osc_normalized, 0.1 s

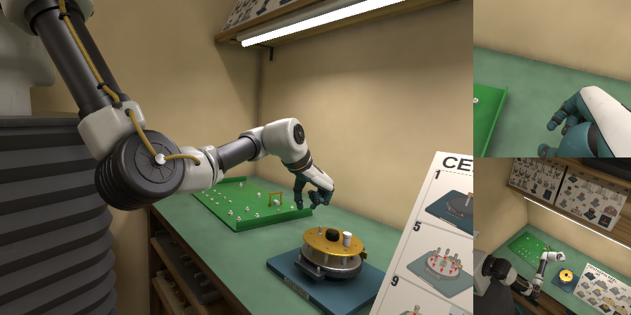R 496 -422 81, 18 21 -96, 76 -64 0, 10, tips 15 29 124, 15 64 126, 7 44 75, -10 40 66, -22 39 60. Base. Camera -137 -663 323, 78 59 -19, 61 -79 4

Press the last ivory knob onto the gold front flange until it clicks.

[0.015, 0.017, 0.002, -0.011, 0.004, 0.000, 0.78, 0.000, 0.000, 0.000, 0.000, 0.000, 0.000, 0.000, 0.000, 0.000, 0.000, 0.000, 0.000, 0.000, 0.000, 0.000, 0.000, 0.000, 0.000]
